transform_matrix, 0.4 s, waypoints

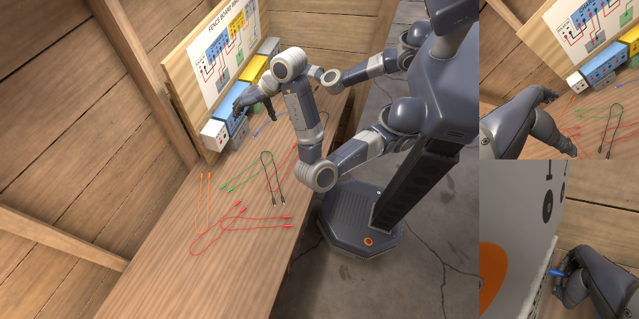R 705 -412 40, 48 -3 -88, -7 -100 0, 0, tips 18 37 106, 18 58 108, 6 45 64, -10 43 56, -22 42 51. L 490 332 482, 0 0 -100, -100 0 0, 96, tips 15 12 123, 21 -106 124, 4 -106 125, -13 -107 122, -28 -104 102. Base. Camera 200 833 1047, 37 -46 -81, -88 -44 -16
right matrix: 0.876 -0.068 0.477 0.705 -0.060 -0.998 -0.032 -0.412 0.478 0.000 -0.878 0.040; gripper: 0.000; thumb: 0.018 0.037 0.106; index: 0.018 0.058 0.108; middle: 0.006 0.045 0.064; ring: -0.010 0.043 0.056; little: -0.022 0.042 0.051
left matrix: 0.000 -1.000 -0.001 0.490 -1.000 0.000 -0.001 0.332 0.001 0.001 -1.000 0.482; gripper: 0.096; thumb: 0.015 0.012 0.123; index: 0.021 -0.106 0.124; middle: 0.004 -0.106 0.125; ring: -0.013 -0.107 0.122; little: -0.028 -0.104 0.102
base: 0.000 0.000 0.000

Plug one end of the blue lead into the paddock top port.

right matrix: 0.874 -0.052 0.484 0.715 -0.046 -0.999 -0.024 -0.407 0.484 -0.001 -0.875 0.043; thumb: 0.023 0.064 0.084; index: 0.026 0.031 0.086; middle: 0.006 0.045 0.063; ring: -0.010 0.044 0.056; little: -0.021 0.041 0.051
left matrix: 0.000 -1.000 -0.002 0.491 -1.000 0.000 -0.001 0.332 0.001 0.002 -1.000 0.481
base: 0.000 0.000 0.001
